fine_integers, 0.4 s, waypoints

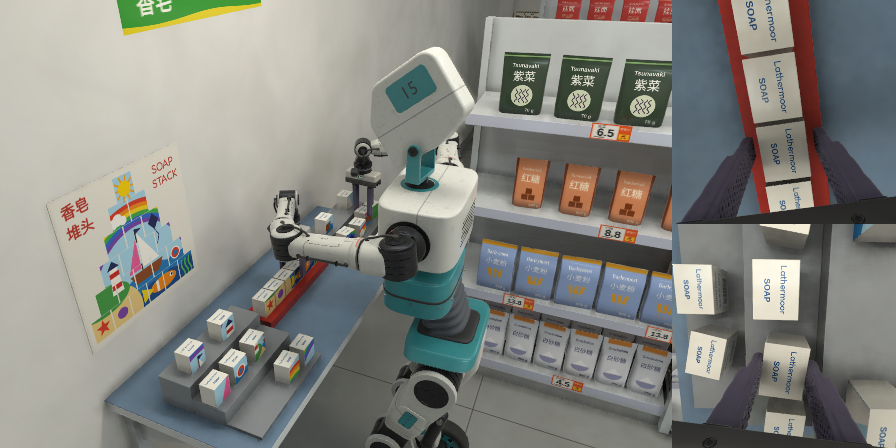R 408 -454 117, -1 0 -100, 99 -15 -1, 46. L 502 -45 73, 0 0 -100, 100 -2 0, 66. Base. Camera -263 1269 1059, 37 -80 -48, -91 -41 -2
40809,-45394,11654,-23753,-20503,68,4551,50241,-4483,7320,-22430,-21989,10,6556,0,0,0

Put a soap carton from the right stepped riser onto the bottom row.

41447,-42448,19345,-23667,-20618,49,3957,49601,-1312,12341,-22303,-22057,62,6556,-2,2,-2
